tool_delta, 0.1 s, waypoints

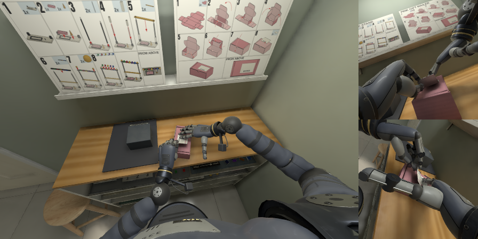R 90 561 327, -10 99 3, -94 -10 33, 96, tips 122 2 32, 24 132 109, 3 145 110, -18 145 98, -38 123 85. L -13 514 298, 26 53 81, 9 82 -57, 0, tips 16 -35 124, 17 -52 125, 7 -43 68, -10 -41 61, -21 -40 55. Base. Head -9 49. Camera 1422, 0 75 66, 100 0 0

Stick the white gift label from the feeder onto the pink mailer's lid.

R501494512508500499500t500499500i504507494m506494504r500500501l500499501 L499500501500500500501t500503500i499498500m500500501r501501501l500500500 B500500500 E501500
